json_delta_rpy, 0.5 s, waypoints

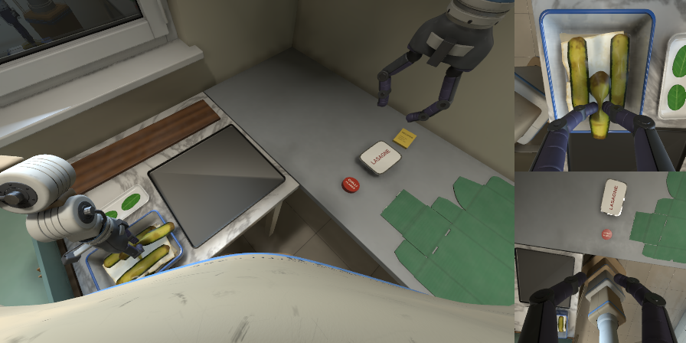R 380 -270 390, 0 0 -100, -69 -73 0, 41, tips 0 -29 146, 0 28 147. L 184 328 91, 0 0 -100, 72 69 0, 3, tips 0 10 145, 0 -10 145. Base. Head 0 60. Camera 83 1 663, 50 0 -87, 0 -100 0

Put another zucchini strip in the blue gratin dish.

{"right": {"position": {"x": -0.2, "y": 0.3, "z": 0.0}, "rotation": {"roll": -0.1, "pitch": 0.0, "yaw": 0.0}, "thumb": {"thumb_x": 0.0, "thumb_y": -0.1, "thumb_z": 0.0}, "index": {"index_x": 0.0, "index_y": 0.4, "index_z": -0.1}}, "left": {"position": {"x": -35.3, "y": 37.1, "z": -29.6}, "rotation": {"roll": 0.0, "pitch": -0.5, "yaw": 0.0}, "grip": 0.00, "thumb": {"thumb_x": 0.0, "thumb_y": -6.5, "thumb_z": -2.4}, "index": {"index_x": 0.0, "index_y": 9.2, "index_z": -3.9}}, "head": {"pan": 0.0, "tilt": -0.1}}
